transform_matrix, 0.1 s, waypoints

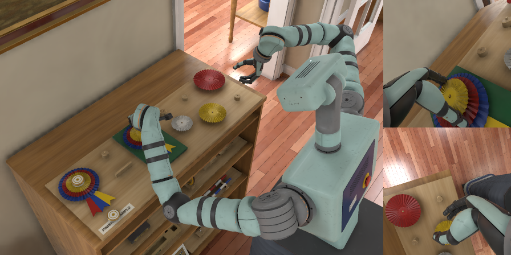R 507 -226 160, 80 29 -53, -50 -19 -85, 38, tips 13 14 104, 18 65 105, 4 65 105. L 675 133 45, 1 -9 -100, -96 28 -4, 81, tips 12 8 104, 18 -84 106, 3 -87 105. Base. Camera -32 780 1073, 41 -55 -73, -80 -60 1
right matrix: 0.350 -0.495 0.795 0.507 -0.937 -0.188 0.295 -0.226 0.003 -0.848 -0.530 0.160; gripper: 0.038; thumb: 0.013 0.014 0.104; index: 0.018 0.065 0.105; middle: 0.004 0.065 0.105
left matrix: -0.283 -0.959 0.013 0.675 -0.955 0.281 -0.091 0.133 0.084 -0.038 -0.996 0.045; gripper: 0.081; thumb: 0.012 0.008 0.104; index: 0.018 -0.084 0.106; middle: 0.003 -0.087 0.105
base: 0.000 0.000 0.000

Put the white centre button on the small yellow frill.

right matrix: 0.360 -0.488 0.795 0.508 -0.933 -0.196 0.302 -0.226 0.008 -0.850 -0.526 0.160; thumb: 0.012 0.014 0.104
left matrix: -0.283 -0.959 0.010 0.671 -0.956 0.282 -0.077 0.140 0.071 -0.032 -0.997 0.077; index: 0.018 -0.087 0.105; middle: 0.003 -0.088 0.105
base: 0.001 0.000 -0.001
